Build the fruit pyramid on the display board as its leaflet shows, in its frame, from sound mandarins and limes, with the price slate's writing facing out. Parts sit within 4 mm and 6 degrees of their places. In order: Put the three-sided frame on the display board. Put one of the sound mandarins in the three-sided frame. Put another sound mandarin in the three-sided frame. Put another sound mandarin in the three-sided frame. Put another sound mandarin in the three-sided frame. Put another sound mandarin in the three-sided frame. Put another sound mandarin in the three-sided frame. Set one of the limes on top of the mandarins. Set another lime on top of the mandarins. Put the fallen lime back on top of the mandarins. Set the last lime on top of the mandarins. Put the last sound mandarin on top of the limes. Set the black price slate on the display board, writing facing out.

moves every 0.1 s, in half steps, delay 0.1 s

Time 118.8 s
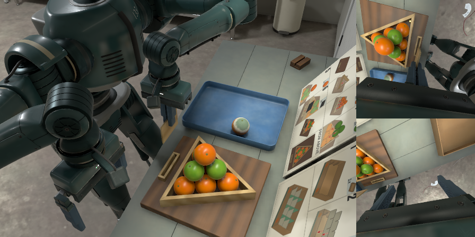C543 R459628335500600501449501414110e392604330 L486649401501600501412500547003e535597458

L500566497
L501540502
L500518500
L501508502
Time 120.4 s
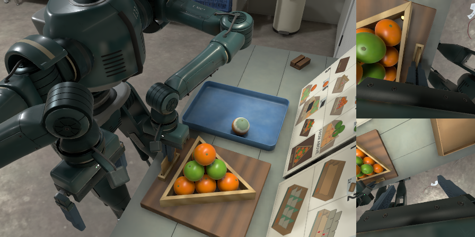C543 R459628335500600501449501414110e392604330 L484679400500600500411500545003e535612455

hold
hold
L502500499500500500515
hold
hold
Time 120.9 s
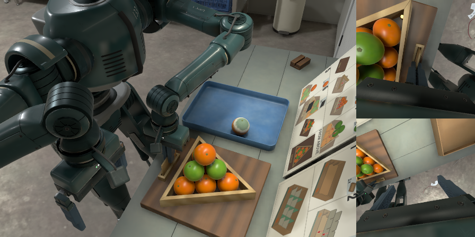C543 R459628335500600501449501414110e392604330 L484680400500600500411500545005e535613455

hold
L498490501
L498470501
L500442503
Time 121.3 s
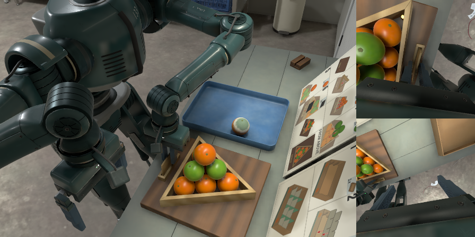C543 R459628335500600501449501414110e392604330 L484679400500600500411500545018e535613455

L502418509
L504404522500500500540
L506402538501500502540
L510410557501500502540
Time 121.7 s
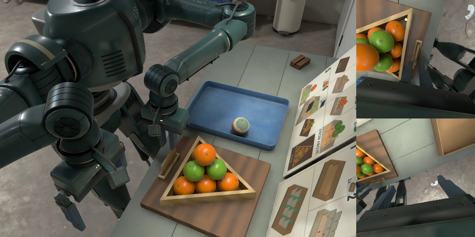C543 R459628335500600501449501414110e392604330 L484664402500600500411500545023e536604457

L514424572500500500540
L518436584500500500539
L519448588
L517458580
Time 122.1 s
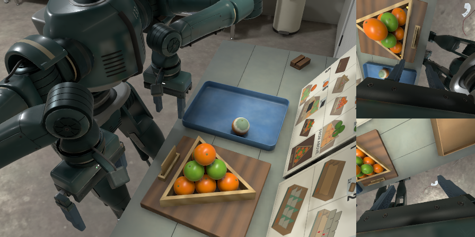C543 R459628335500600501449501414110e392604330 L487647416500600499411500545059e542596469

L512470563
L507482540
L503494518
hold
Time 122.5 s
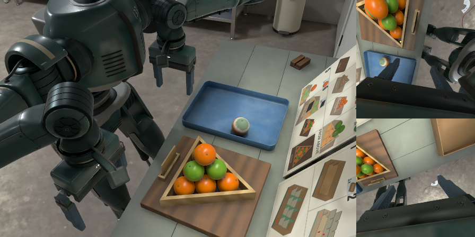C543 R459628335500600501449501414110e392604330 L490640429500600499411500545080e546593481

hold
hold
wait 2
L502500499
hold
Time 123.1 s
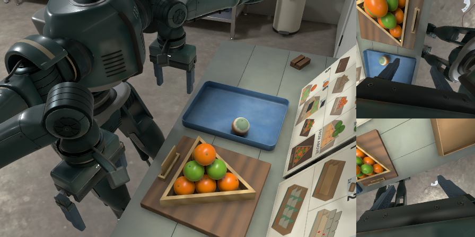C543 R459628335500600501449501414110e392604330 L491640430500600500411500545080e546593481

hold
hold
hold
hold
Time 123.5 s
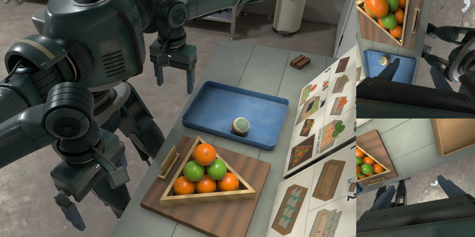C543 R459628335500600501449501414110e392604330 L491640430500600500411500545080e546593481

hold
hold
hold
hold
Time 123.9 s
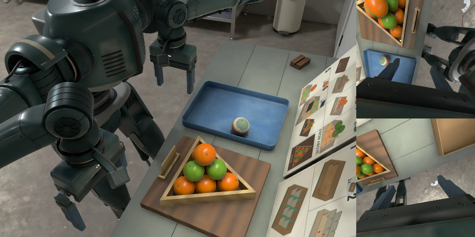C543 R459628335500600501449501414110e392604330 L491640430500600500411500545080e546593481

done
